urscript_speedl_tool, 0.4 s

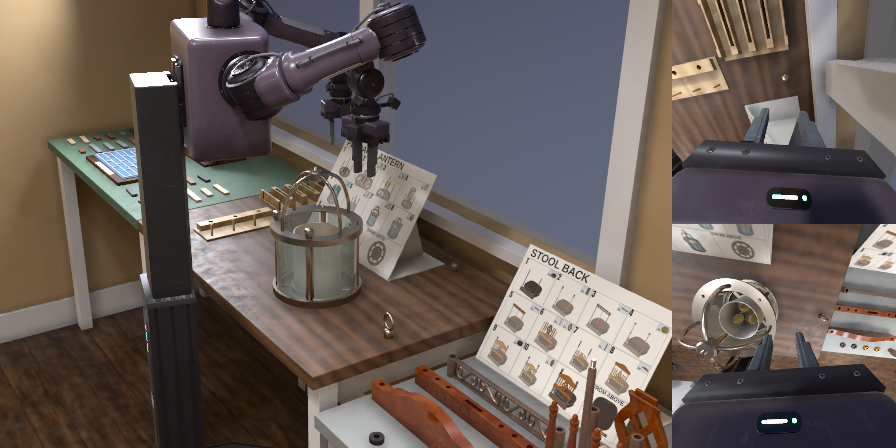R 67 640 1887, 0 100 0, 70 0 -71, 32. L 14 750 2489, -1 100 -1, 96 1 28, 42. Base. Camera 990, 0 38 92, 100 0 0

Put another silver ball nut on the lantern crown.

speedl(in_tool([0.000, 0.000, 0.000, 0.00, 0.00, 0.00]), a=5) # right
rq_move(181) # right
speedl(in_tool([0.033, -0.003, 0.224, 0.01, -0.01, -0.37]), a=5) # left
rq_move(157) # left
set_base([0.000, 0.000, 0.000])
